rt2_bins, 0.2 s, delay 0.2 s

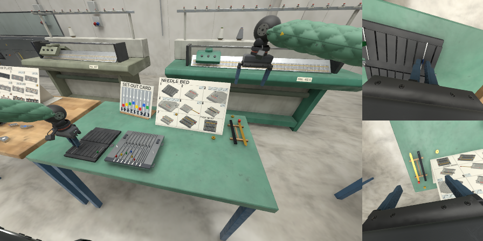R 802 -184 369, 0 0 -100, 0 100 0, 110. L 510 711 46, 0 0 -100, -1 100 0, 12. Base. Head 12 37. Camera 146 21 589, 78 16 -60, 20 -98 0

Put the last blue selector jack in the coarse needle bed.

0 128 128 128 128 128 128 0 128 128 126 128 128 128 255 128 128 128 128 128
